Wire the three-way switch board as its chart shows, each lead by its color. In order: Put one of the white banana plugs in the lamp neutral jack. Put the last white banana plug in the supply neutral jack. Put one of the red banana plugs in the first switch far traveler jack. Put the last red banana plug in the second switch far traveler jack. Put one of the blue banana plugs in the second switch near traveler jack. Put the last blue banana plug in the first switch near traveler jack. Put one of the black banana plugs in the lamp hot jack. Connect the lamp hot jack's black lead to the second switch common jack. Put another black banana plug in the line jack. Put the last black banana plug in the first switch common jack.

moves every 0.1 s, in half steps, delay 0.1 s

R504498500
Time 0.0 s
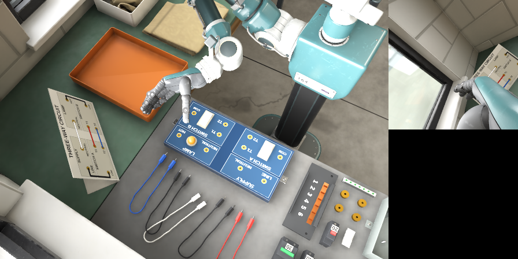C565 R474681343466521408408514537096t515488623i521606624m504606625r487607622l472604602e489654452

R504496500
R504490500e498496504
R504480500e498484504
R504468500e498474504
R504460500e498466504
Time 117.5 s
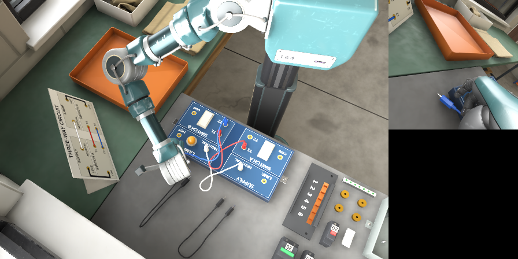C565 R464770348491599504485494599052t515503624i514595625m506543574r490540566l478539559e445685383

R503536506t502529497i503468499r500500497
R504538504i503469499m500500497r500500497l501500497
R504542498t502519494i503464497m500500497r500500497l501501497
R504544494t501504497i503472499m500500497r500500497
R505548488t501504497i504468497m500500497r500500497l500500498
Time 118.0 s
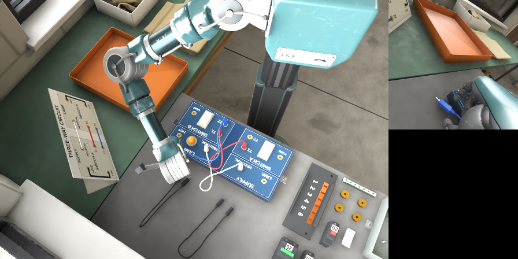C565 R464770350491599507486492599015t517535620i514587625m506543569r490540561l479539555e445685383

R507552487t499495500i503475498m500500497r500500497l500500498
R507556485t500501499i504468497m500500497l500500498
R505560484t499496501i503473499m500500497r500501497l500501498
R498502498500500500500t499503499i504466497m500500497
R498502500t499499501i504470499m500500499r500501500l500501500
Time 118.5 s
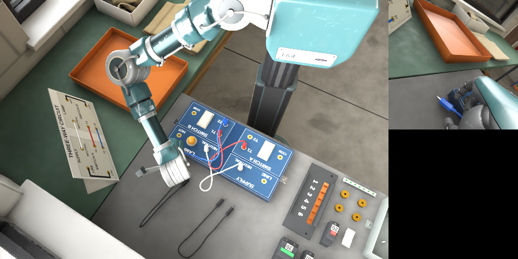C565 R464770349490599510486489598019t517534619i514591624m506543565r490540557l479540552e446686381

Rt498486504i500498500m500500505r500500504l500500503
Rt499472505i498525502m500500509r500500508l500499507
Rt499472503i498526501m500500509
Ri499516498r499500505l500499505
Rt500496495i500500489
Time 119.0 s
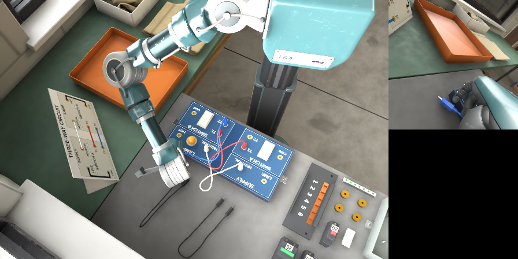C565 R463771349490599509486490598041t515508624i515586625m506543573r491541564l479539558e446686382

R500500498500500500500t500507488i501490483
Rt501511484i501490486m500500501
Rt501510487i501490493
Rt501511493i501490499
Rt501509498i501495500
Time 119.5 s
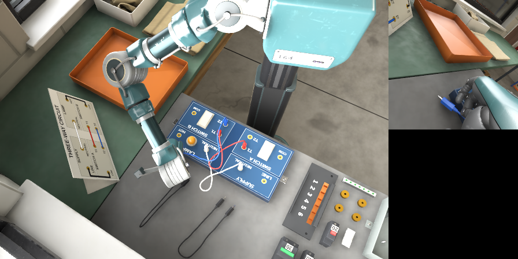C565 R463771348490599509486490598026t516517608i516574608m506543574r490540566l478539560e446686382

Ri501495500
Rt500502500i500499499
Rt500500499i501494498m500500498r500500499l501500499
Rt499497500i500498500m500501500r501500500l501500500
Rt500503500
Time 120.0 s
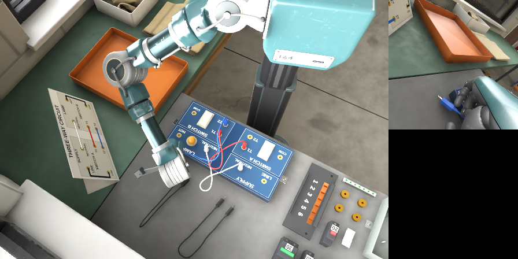C565 R463771349490599509486490598015t517524606i518566607m506543573r490540566l479539559e446686382

Rt500505499i500496499m500501500r500500499l500500499
Rt500500499i500501500m500500501r499500500l499500500
Rt500500499i500499500l500500501
Rt501501501i500502501r500500501l500500501
hold
R504490502
